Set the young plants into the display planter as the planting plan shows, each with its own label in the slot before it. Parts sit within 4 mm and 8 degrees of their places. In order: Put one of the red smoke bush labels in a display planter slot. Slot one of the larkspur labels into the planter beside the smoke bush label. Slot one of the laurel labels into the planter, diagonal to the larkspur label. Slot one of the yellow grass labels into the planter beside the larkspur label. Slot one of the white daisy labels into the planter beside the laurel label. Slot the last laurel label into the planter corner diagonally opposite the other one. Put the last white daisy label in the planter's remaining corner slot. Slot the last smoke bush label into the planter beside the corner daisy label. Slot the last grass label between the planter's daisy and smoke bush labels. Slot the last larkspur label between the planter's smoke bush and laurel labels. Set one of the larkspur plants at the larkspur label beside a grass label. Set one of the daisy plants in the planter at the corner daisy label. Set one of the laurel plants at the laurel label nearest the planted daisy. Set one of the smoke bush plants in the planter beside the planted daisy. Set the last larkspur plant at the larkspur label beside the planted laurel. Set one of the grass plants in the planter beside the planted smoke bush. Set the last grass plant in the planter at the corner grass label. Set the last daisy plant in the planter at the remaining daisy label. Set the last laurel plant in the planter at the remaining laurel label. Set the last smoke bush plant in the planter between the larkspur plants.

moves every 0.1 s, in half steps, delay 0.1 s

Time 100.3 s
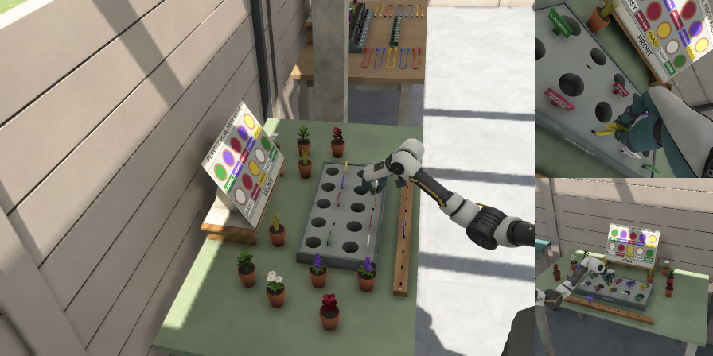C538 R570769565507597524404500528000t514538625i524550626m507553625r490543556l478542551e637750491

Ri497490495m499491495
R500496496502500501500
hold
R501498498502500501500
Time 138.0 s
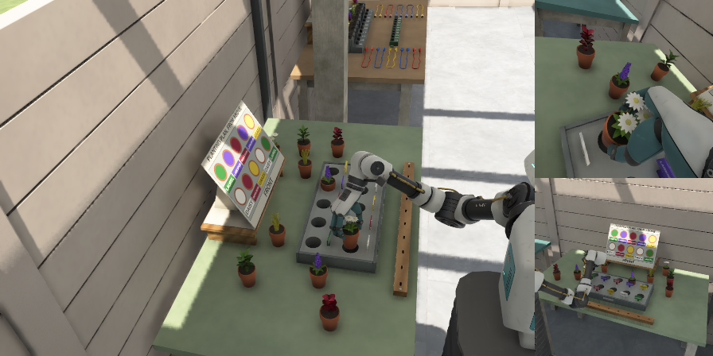C538 R543773522513596476413500451052t516513624i524580625m506580625r490543556l478542551e625761525

hold
R501498498
R501508498
R501522496
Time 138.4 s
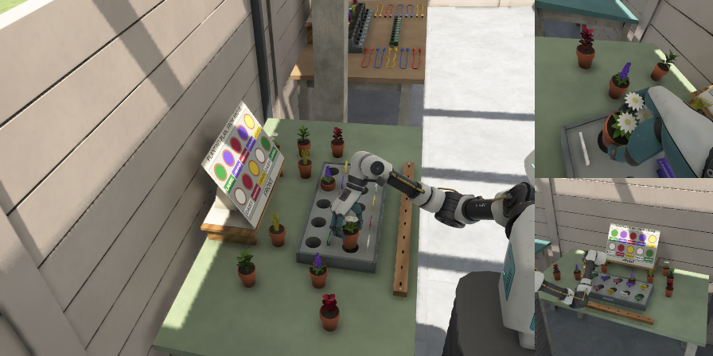C538 R543773522513596476413500451052t515513624i524580626m506580625r490543556l478542551e625761525

R503534497
R503538497
R503534497
R503528497
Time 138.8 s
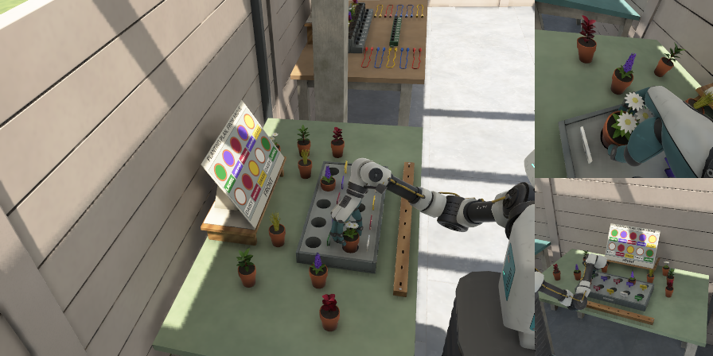C538 R543781522513596476413500451052t515513624i524580626m506580625r490543556l478542551e626764523

R501520496
R501512496t499508499i500496499m500496499
R501504498t500503500i500499500m500498500
Rt500499500i500501500m500501500
